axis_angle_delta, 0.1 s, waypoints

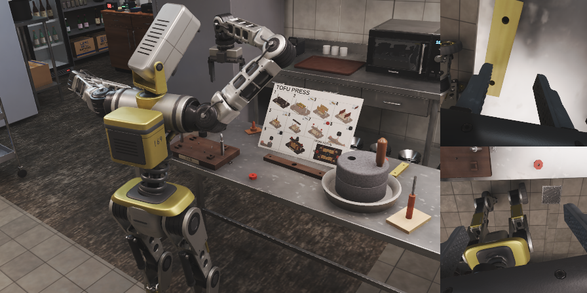R 303 -158 1261, 0 0 -100, 0 -100 0, 110. L 431 378 893, 1 0 -100, 98 -22 0, 48. Base. Camera -1073 -863 1760, 78 43 -45, 45 -89 -6

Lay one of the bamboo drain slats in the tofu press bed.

right position: 0.0 0.0 0.0
left position: -1.7 0.7 -1.2; rotation: -0.24 -0.01 0.97 2.1
base: 0.1 0.0 0.0
